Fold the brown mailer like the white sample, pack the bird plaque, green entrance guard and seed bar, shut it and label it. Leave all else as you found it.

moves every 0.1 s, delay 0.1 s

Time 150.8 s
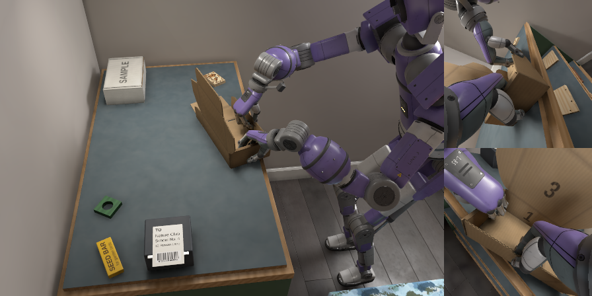C543 R527717509520598505411520459000t514534624i520545623m504546622r489546620e577690577 L523722475456589492543513410003t515465623i521447625m504445624r488444622e613711429

Lt505465482r500507497
L499501500501500500500
L499501499502500501500
L499501499504499502500
L500501498508499503500
L500500497512500505500
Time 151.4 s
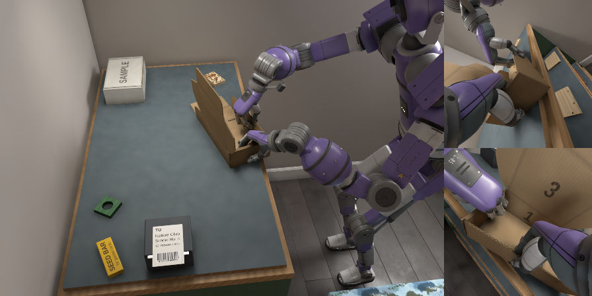C543 R527717509520598505411520459000t514534624i520545622m504546622r489546620e577690577 L523722475454588495542518411003t515465623i521448625m505446625r487444622e615712429

L500500496513500506500
L500499495514500507500
L500499495513499506500i498522487m500514492r502510496e517511502
L499499495511499505500t507464481i498521488
L499499494509500504500
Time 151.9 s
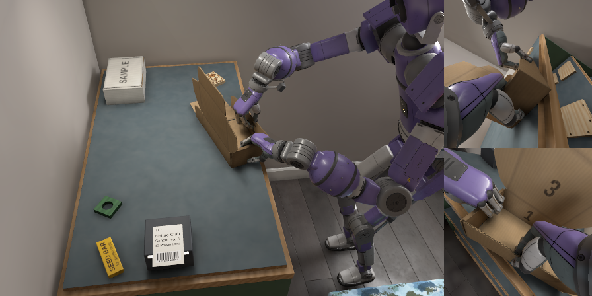C543 R527717509520598504411520459000t515534624i520545622m504547622r489546620e577690577 L524721475446583513540539417004t513466623i521449624m506446625r487441623e623716428

hold
hold
Lt509463481i499520490
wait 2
L498500496504502503500t509469486i499516493m499512493
L498502496501501503500t509473489i499513495m498511494r501510495
